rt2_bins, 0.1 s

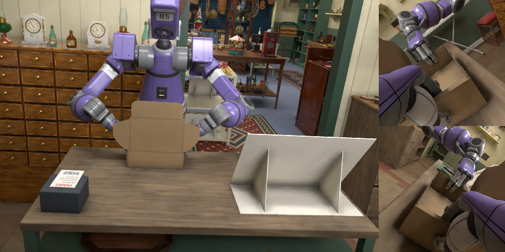R 455 -118 47, 2 19 -98, 6 98 19, 7, tips 15 38 123, 24 59 125, 6 61 124, -10 43 56. L 461 104 46, 2 -18 -98, -1 98 -18, 7, tips 16 -35 124, 23 -57 124, 7 -58 124, -11 -44 55. Base. Camera 1776 22 630, -94 7 -33, 5 100 7

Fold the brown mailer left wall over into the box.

0 128 128 135 128 128 128 231 128 127 128 128 129 128 128 129 128 128 128 128 128 128 137 127 128 127 230 128 129 128 128 128 128 128 127 128 128 128 128 128 128 128
